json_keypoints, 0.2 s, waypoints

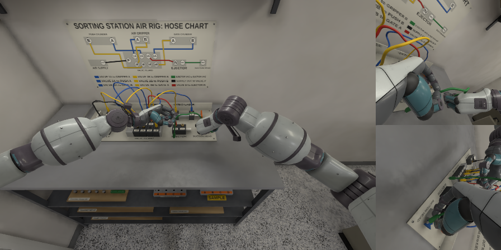R 643 -112 115, 60 -28 -75, 4 95 -32, 0, tips 19 48 152, 35 70 155, 9 61 151. L 625 54 189, -22 -93 -30, -97 20 10, 0, tips 24 -47 133, 28 -65 135, 9 -56 78. Base. Head 0 45. Camera 117 0 665, 71 0 -71, 0 -100 0
{"right": {"points": [570.9, -77.7, 204.8, 642.1, -121.1, 117.9, 643.0, -102.2, 111.5], "thumb": [19.0, 48.2, 151.8], "index": [35.0, 70.4, 155.4], "middle": [8.7, 61.5, 150.9]}, "left": {"points": [652.2, 165.0, 224.3, 615.6, 55.7, 189.5, 635.1, 51.7, 187.6], "thumb": [23.9, -47.3, 133.3], "index": [28.1, -65.2, 135.4], "middle": [8.9, -56.1, 78.1]}, "base": [0.0, 0.0, 0.000], "head": [-0.001, 0.785]}

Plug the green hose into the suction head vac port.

{"right": {"points": [580.7, -82.5, 231.5, 646.1, -118.1, 136.9, 647.2, -98.7, 132.4], "thumb": [26.0, 66.3, 145.7], "index": [30.2, 53.4, 148.4], "middle": [7.9, 56.7, 148.9]}, "left": {"points": [667.0, 161.5, 228.4, 628.3, 52.0, 196.4, 647.7, 47.2, 195.7], "thumb": [27.4, -69.5, 119.3], "index": [32.1, -44.5, 120.5], "middle": [8.9, -55.5, 78.5]}, "base": [0.0, -0.1, 0.000]}
